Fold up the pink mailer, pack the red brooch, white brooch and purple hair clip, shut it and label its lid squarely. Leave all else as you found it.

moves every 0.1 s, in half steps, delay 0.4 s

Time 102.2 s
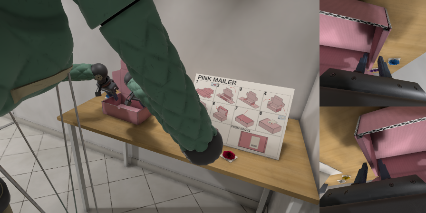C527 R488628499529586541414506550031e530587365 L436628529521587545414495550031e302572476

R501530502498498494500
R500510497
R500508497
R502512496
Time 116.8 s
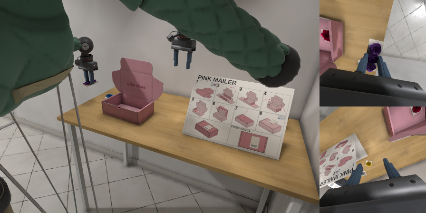C527 R531569499500600500422500563060e576535383 L399609540500600500413500549028e282545491

R600542532502506499500
R593552529500506497500e492500532
R589558530500506497500
R584566531502506499500
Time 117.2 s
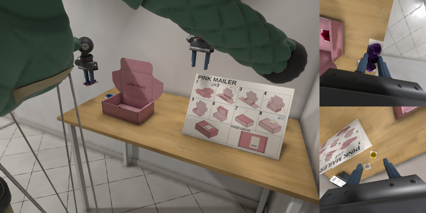C527 R554573506499600500425500566060e579531381 L399609540500600500413500549028e282545491

R579574530502506499500
R572582528502506499500
R566586527502504499500
R559592525502504499500
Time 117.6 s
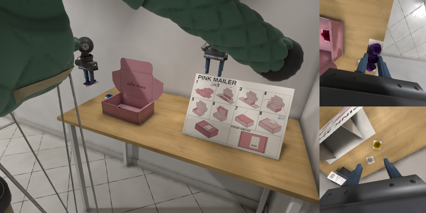C527 R574584513500600500428500570063e578531385 L399609540500600500413500549028e282545491

R550590522500506497500
R527558512
R508520504
hold
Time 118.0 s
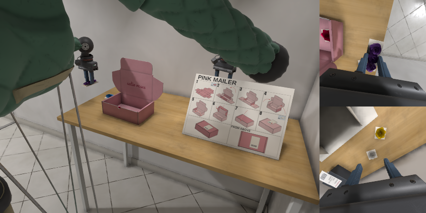C527 R589601519499600500431499572063e574534391 L399609540500600500413500549028e282545491

hold
hold
hold
R497500500
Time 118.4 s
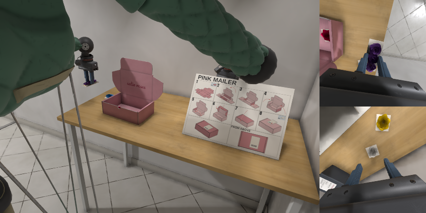C527 R595612521500600500433500574063e569538397 L399609540500600500413500549028e282544491

R496498501
hold
hold
hold
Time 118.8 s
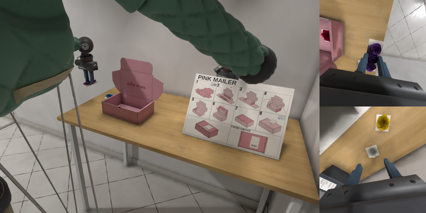C527 R594612521500600500432500574063e569538397 L399609540500600500413500549028e282545491

hold
Re498484524
R499498498e509464525
Re516450528
Re515450529
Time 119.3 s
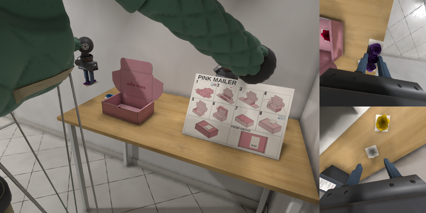C527 R594612522500600500432500574063e569538398 L399609540500600500413500549028e282545491

R500494497501500502500e513448530
Re510450533
Re508450534
Re505452536
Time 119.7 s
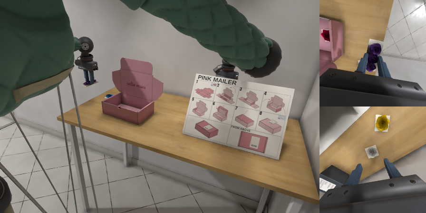C527 R594612522501600500432501574063e572531398 L399609540500600500413500549028e282544491

R499496498e502454539
Re499454541
Re496456541
Re494456545
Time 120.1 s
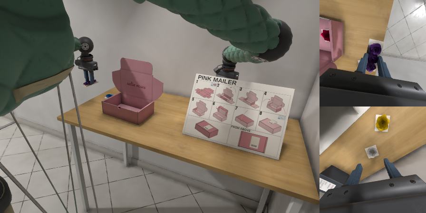C527 R594612522500600500432500574063e577520400 L399609540500600500413500549028e282544491

Re491460544
Re489460549
Re487462548
Re484460548
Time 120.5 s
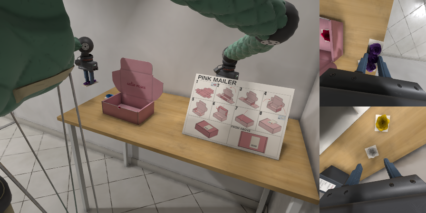C527 R594612522500600500432500574063e580508404 L399609540500600500413500549028e282544491

Re482466549
Re479466551
Re477472553
Re475470552
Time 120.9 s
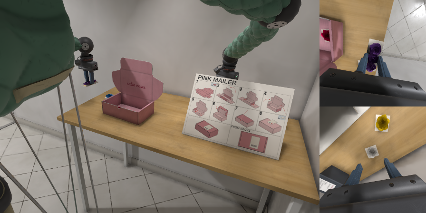C527 R594612522500600500432500574063e580497409 L399609540500600500413500549028e282544491

Re473476554
Re472478549
hold
hold
